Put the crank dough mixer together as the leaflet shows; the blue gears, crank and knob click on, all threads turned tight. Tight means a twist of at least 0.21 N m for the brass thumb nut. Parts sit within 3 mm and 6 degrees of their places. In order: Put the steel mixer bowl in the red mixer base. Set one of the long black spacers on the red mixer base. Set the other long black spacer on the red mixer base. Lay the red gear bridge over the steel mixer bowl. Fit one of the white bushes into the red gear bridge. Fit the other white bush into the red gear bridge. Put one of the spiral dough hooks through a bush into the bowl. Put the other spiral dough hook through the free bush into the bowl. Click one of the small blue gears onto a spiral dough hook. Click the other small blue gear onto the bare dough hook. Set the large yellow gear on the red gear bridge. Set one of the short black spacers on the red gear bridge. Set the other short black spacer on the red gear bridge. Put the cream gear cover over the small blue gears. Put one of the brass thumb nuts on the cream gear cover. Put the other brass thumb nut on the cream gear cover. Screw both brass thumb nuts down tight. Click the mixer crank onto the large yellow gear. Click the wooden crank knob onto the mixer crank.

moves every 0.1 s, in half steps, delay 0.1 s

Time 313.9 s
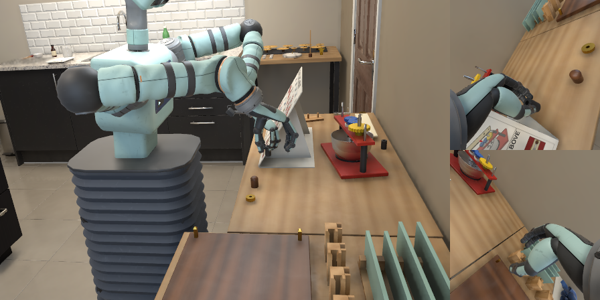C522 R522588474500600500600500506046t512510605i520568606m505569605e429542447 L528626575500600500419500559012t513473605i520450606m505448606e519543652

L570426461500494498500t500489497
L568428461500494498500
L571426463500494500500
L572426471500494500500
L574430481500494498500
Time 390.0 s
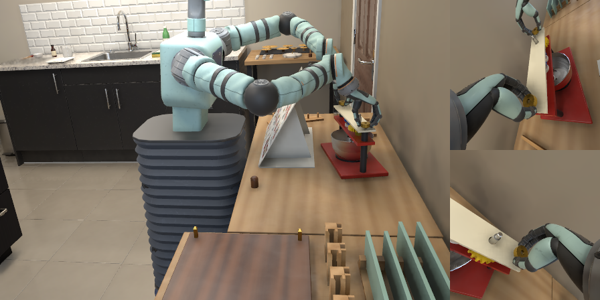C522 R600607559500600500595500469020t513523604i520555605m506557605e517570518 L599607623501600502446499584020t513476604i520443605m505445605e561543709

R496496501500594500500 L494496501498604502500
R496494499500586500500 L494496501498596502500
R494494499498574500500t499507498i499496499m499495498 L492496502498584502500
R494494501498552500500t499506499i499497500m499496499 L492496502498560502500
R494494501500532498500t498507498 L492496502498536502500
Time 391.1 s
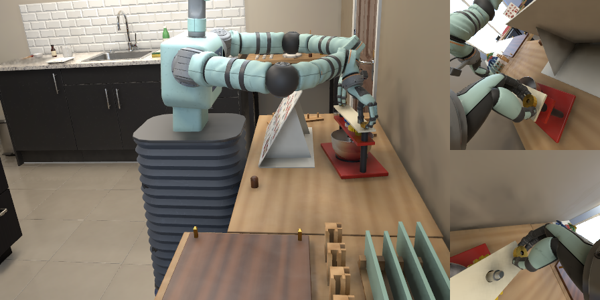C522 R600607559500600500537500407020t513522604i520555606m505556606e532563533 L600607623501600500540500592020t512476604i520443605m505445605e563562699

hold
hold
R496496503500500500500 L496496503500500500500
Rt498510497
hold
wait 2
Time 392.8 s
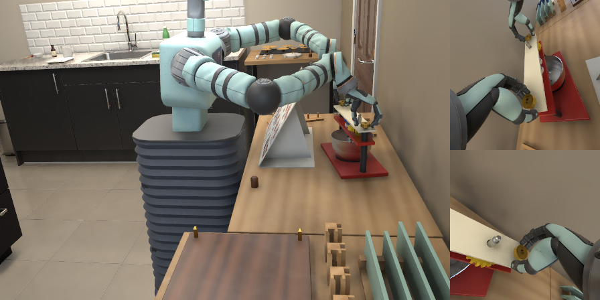C522 R599607559499600499596500473035t513515604i520564605m505563605e519570520 L599607624499600501442499581034t512483604i520436605m506437605e561548710

R498496498502408500500i500499500 L500496500500398498500i500501500
R500496498502406500500i500498500 L500496500500396498500
R500496500502404500500 L500496500500394498500
R498496502502406500500 L498496500502394500500e495466397
R498496502502414500500 L498496502502402500500
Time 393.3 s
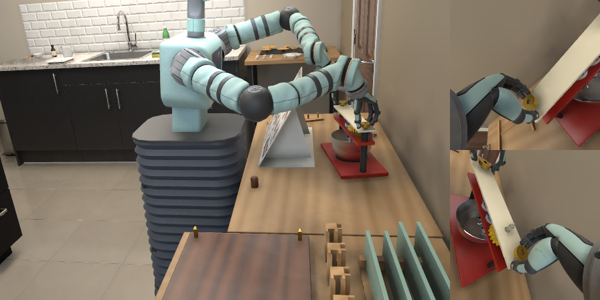C522 R599607558500600499582501558036t513515605i520563605m505564605e514573516 L599607623499600499400499497035t512484605i520437605m506436605e562537695

R498496502502424498500 L498496502502414500500
R499496504500444498500 L496496503502438500500
R497496505498466500500 L496496501502462500500
R497496505498484500500 L496496503502480500500
hold
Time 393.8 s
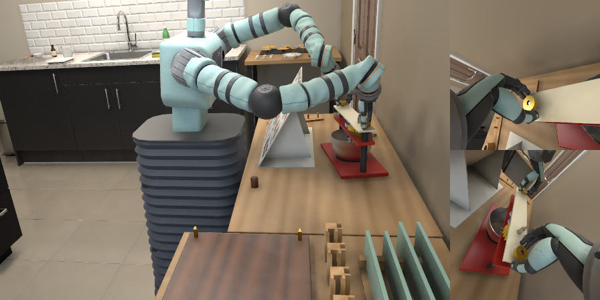C522 R600607559500600500541500591035t513515605i520563605m505564605e521574523 L599607623500600500419500441035t512484605i520437605m506436605e559532675

R496496503500498500500
hold
R498496502
Rt500502500i500499500m500498500 Lt501498500i500502500m500501500
R498496502500502500500t500505500i500495500m500495500 L498496502500502500500t501495500i500505500m500505500
R498496502500504500500t500505500m500495500 L498496502500504500500t500495500
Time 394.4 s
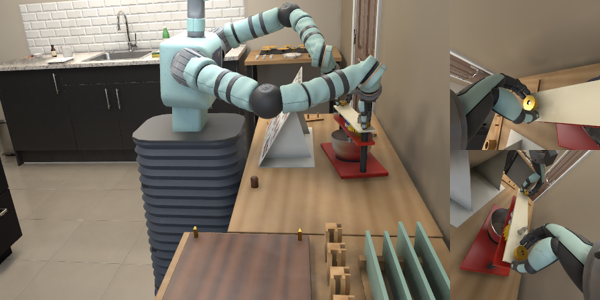C522 R599607559500600500539500592035t513515605i520563605m505563605e522574523 L599607623500600500420500440035t512484605i520437605m506436605e558532674

R496496503500506498500t500505500i500496500m500495500 L496498503500506500500t500495500i500505500m500504500
R496496503500508498500t500505500i500496500m500495500 L496498503500508500500t500501500i500505500m500505500
R498496502500520500500t500505500i500496500m500495500 L498496502500522500500t500501500i500505500
R498498500498538500500t500505500i500496500m500499500 L499498504500542500500i500505500m500504500
R498498500498560500500t500502499i501500500m500498499 L499498504498566500500i499500500m500505500
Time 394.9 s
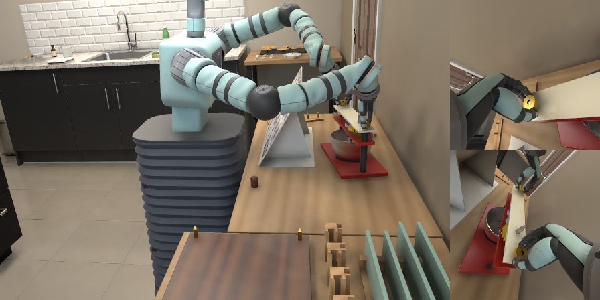C522 R600607559500600500551500586022t513522605i520557605m505557606e520575522 L599607623500600501412500453025t513481605i520444606m506444605e559532677

R496498501500578500500t500506498i500498499m500496498 L498498502498586502500i500499500
R496498503500588500500t501509497i499496498m500493497e477492478 L496498501498596502500m500505500
R496496503500592500500t502511498i499494499 L496498501498602500500t500495499i500505499m500500499
R498496502500594498500t503510498i499495499 L496498501498606500500t501491498i499507498m500503498e498538582
R496496503500594498500 L494498501500606500500t501487497i499509498m500504498
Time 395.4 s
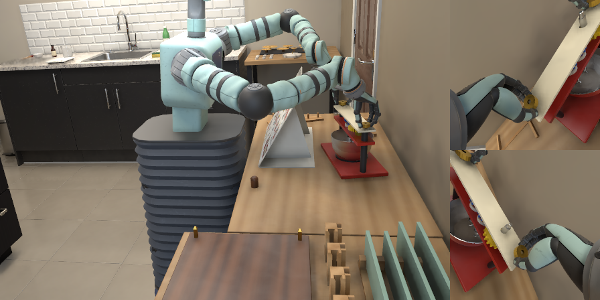C522 R600607559499600499597501525021t512523604i520556605m506557605e514572515 L599607623499600501407499536023t513480604i521443606m506446605e562540699

R496494501500594498500 L494498501500604500500t501490498m500505498
R496496501500592500500 L494498501498602500500i499510498m500506498
R496496501500594500500 L494498501498602502500
R496496503498594500500 L494498501498604502500t502493498
R498496502498586500500 L492498502498598502500
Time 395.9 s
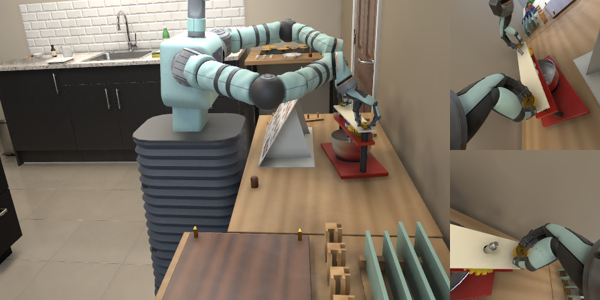C522 R599607559500600501581501441020t513523605i520556605m506556605e522568521 L600607623501600501478499597020t512477604i521443606m506445605e561551710

R498494502498576500500 L493496504498586502500
R496494501498558500500 L493496504498566502500
R496494501498538500500t502511497m500497499 L493498504500542502500
R496494503498520500500 L493498504502522502500
hold
